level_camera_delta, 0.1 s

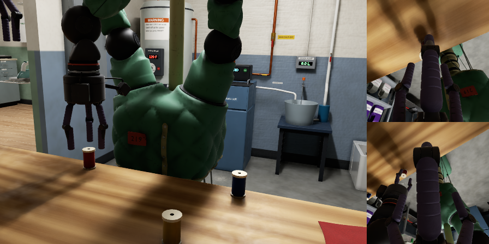R -387 -6 660, 0 100 0, -93 0 36, 102. L -204 203 648, 0 100 0, -93 0 36, 58. Camera 1166, 1 23 97, 100 -2 0

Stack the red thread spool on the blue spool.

R500500500500500500500 L500503500500500500500
